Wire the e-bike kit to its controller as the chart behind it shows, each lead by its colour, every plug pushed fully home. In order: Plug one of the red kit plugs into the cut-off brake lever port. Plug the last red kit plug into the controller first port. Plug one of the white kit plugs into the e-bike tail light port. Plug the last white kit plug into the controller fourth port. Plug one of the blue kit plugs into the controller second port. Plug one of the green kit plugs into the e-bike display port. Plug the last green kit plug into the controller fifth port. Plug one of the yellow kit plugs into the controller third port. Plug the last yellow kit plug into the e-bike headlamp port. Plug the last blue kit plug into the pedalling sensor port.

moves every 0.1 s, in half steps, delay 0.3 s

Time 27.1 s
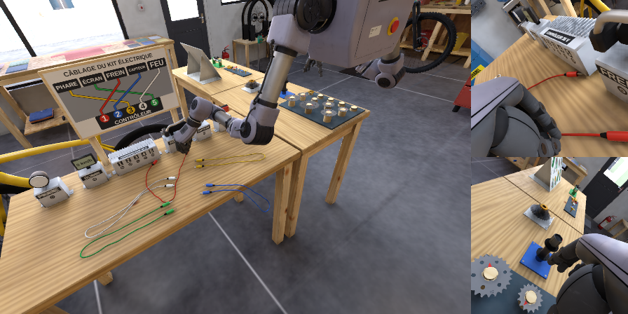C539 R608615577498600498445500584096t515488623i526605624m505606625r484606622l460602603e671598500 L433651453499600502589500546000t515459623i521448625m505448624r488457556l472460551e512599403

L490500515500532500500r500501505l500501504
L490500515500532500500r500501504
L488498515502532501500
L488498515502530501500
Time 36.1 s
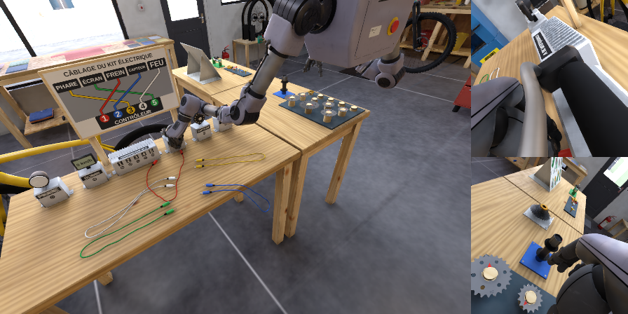C539 R608615577498600498445500584096t515488623i526605624m505606625r484606622l460602603e671598500 L418656469499600501576500565000t514459623i521450625m505450623r488457556l472460551e503597434

L501498498500502500500r500501502l500501502
L506490490500508500500t501502501i500498500m500496501r500502504l500501503
L511482478500518500500t500508501i501491501m500491501r500501505l500502505
L509480476500530500500t500511501i501486501m500488501r500501505l500502507
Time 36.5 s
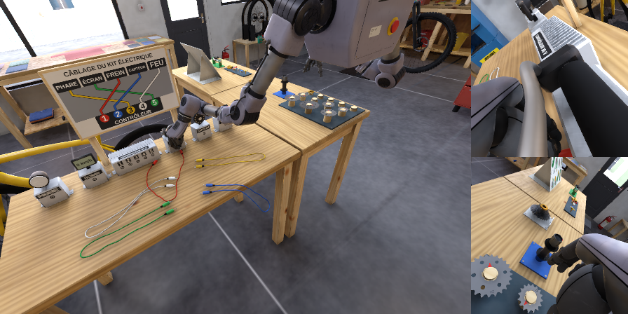C539 R608615577498600498445500584096t515488623i526605624m505606625r484606622l460602603e671598500 L419656469499600501576500564000t515460623i521449625m505448624r488457557l472460551e503597434

L508478479502540501500i501487500m500490500r500501506
L505478482502546501500m500494500
L504480484500546500500r500501503
L502486488500538500500
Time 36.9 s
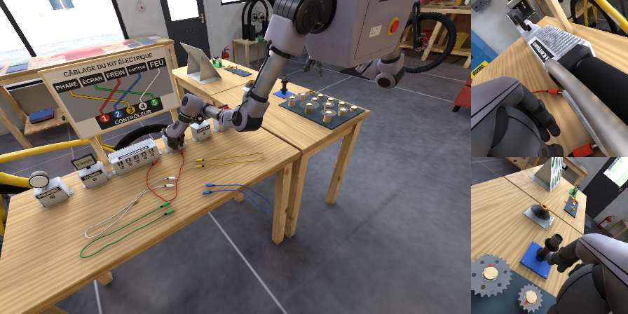C539 R608615577498600498445500584096t515488623i526605624m505606625r484606622l460602603e671598500 L420652465499600501586500550014t515468624i522439626m505438625r489459562l473463558e505599425

L501490492502528501500
L500494496502514501500
hold
hold
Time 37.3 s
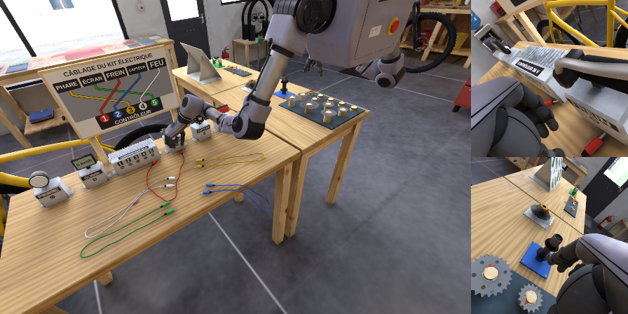C539 R608615577498600498445500584096t515488623i526605624m505606625r484606622l460602603e671598500 L421648462499600502598500521022t515471624i522434625m505434625r489460566l473463559e505597410

hold
L499520513500496500500
L499540525501492498500
L500554532501490498500
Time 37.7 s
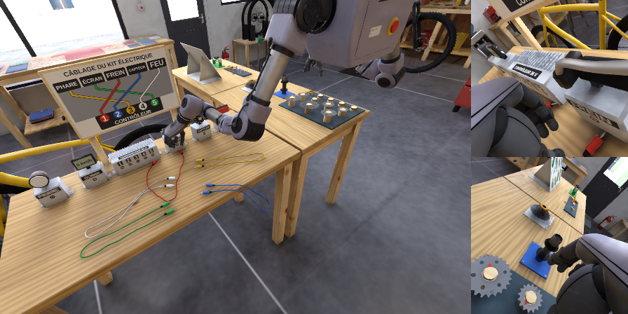C539 R608615577498600498445500584096t515488623i526605624m505606625r484606622l460602603e671598500 L421648462499600502598501518022t515471624i522434625m505434625r489460566l473463559e505596406

L499556525500490500500
L501550515
L500538504
L501530498
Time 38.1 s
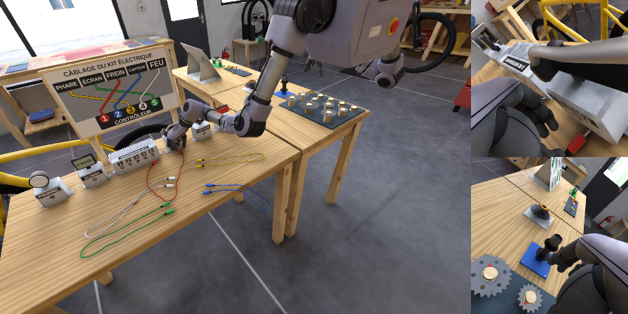C539 R608615577498600499446500584096t515488623i526605624m505606625r484606622l460602603e671598500 L421657467500600502597499523022t515471624i522434625m505434625r489460566l473463559e506599415

L501520498500500500500
L500510500
L503506499t501500500
hold
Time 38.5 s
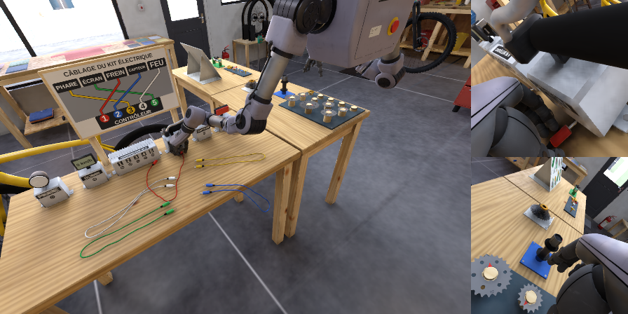C539 R608615577498600498445500584096t515488623i526605624m505606625r484606622l460602603e671598500 L421665468500600502597499525022t515471624i522434625m505435625r489460566l473463559e508600421

hold
Lt501498500i500501500m500501500
L503504499t501495500i500504500m500504500
hold
Li500504500m500504500
L501506498t501495500i500504500m500504500
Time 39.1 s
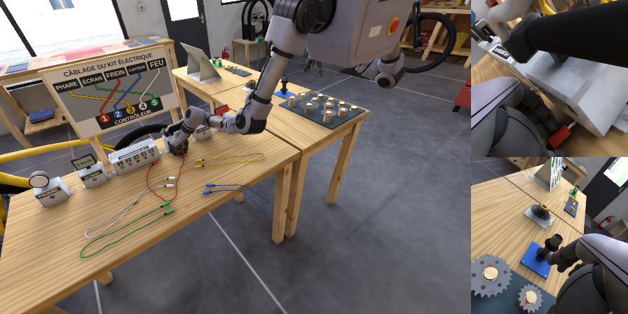C539 R608615577498600498445500584096t515488623i526605624m505606625r484606622l460602603e671598500 L421665468500600502597499525022t514472624i522434625m505435625r489460566l473463559e508600422

L501508498t501494500i500504500m500504500
Li500505500m500504500
Lt502492499i500505500m500504500
Lt502491499i500505500m500504500
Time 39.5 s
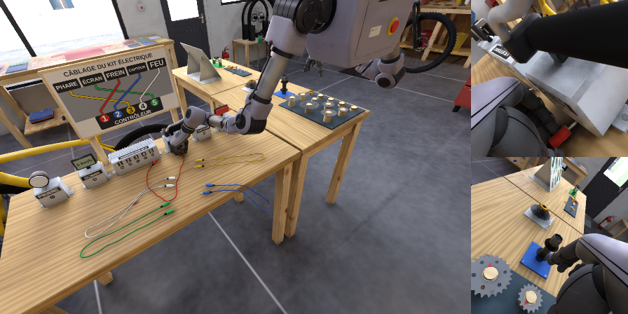C539 R608615577498600498445500584096t515488623i526605624m505606625r484606622l460602603e671598500 L421665468500600503597499525016t514470625i522440625m505440625r489460566l473463559e508600422

Lt502490499i499505500m500504500
L501508496t502495499i500500499m500505500
L501506496t502492498i500502499m500500499
Lt502487496i500504498m500501498r500500499l500500499
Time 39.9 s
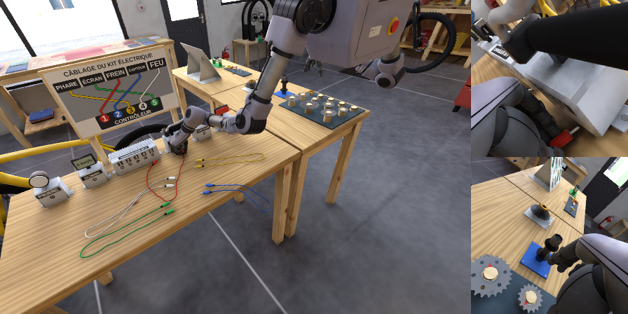C539 R608615577498600498445500584096t515488623i526605624m505606625r484606622l460602603e671598500 L421664468501600503597499524010t513469626i521444626m505445625r489460566l473463559e508600422

Lt502483495i499507498m500502498r500500497l500500497
Lm500504498
Li499508497m500505498r500500497
Lr500500497l500500498
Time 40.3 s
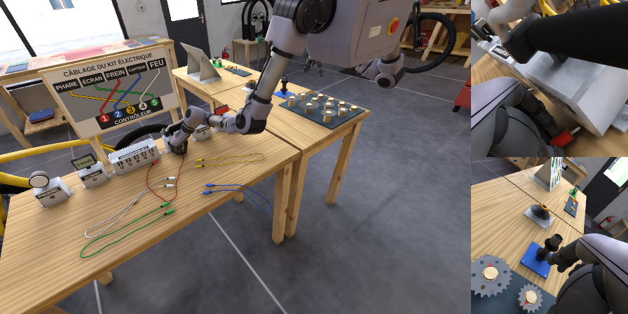C539 R608615577498600498446500584096t515488623i526605624m505606625r484606622l460602603e671598500 L421665468501600503597499525007t514467625i521444625m505446624r489460565l473463559e508600422

Ll500500498
L501500496r500500497l500500498
L505482493500498500500r500499497l500500498
L509460487500494500500
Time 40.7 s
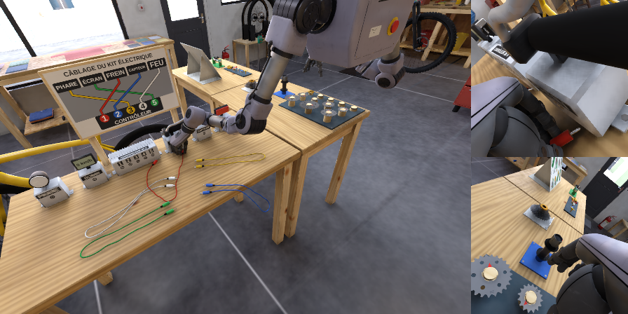C539 R608615577498600498445500584096t515488623i526605624m505606625r484606622l460602603e671598500 L421665468500600503597499525006t513467625i521445625m505446624r489460561l473463556e508600422

L524450466500482500500r500499498l500499498
L540454447500472500500
L549462435498466499500r500499498
L549468435498466499500l500499499
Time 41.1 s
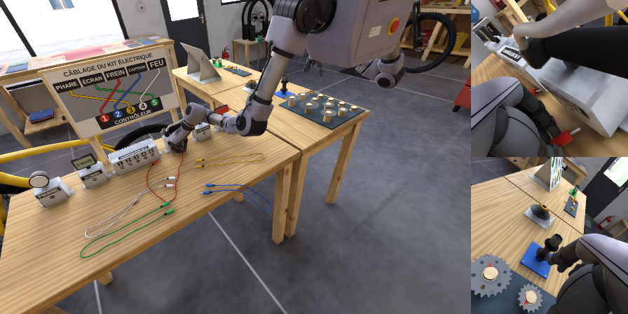C539 R608615577498600498445500584096t515488623i526605624m505606625r484606622l460602603e671598500 L423659466500600503596499528006t513467625i521445625m505446625r488459558l473463554e508600418

L540476447498472499500
L528484460498478499500
L517490479
Lr500499500l500499499
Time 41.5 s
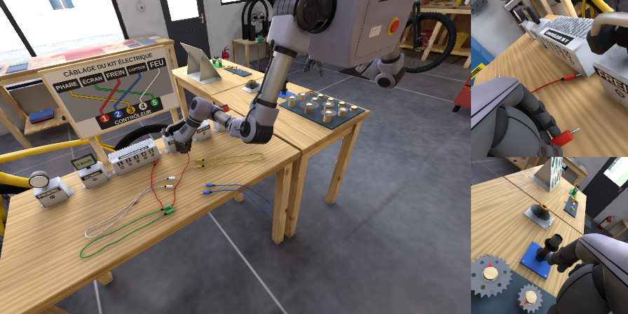C539 R608615577498600498445500584096t515488623i526605624m505606625r484606622l460602603e671598500 L433651452499600502586500551006t513467625i521445625m505446625r488458556l473461552e512599405

hold
hold
L483510515498496499500
L469520531499492497500
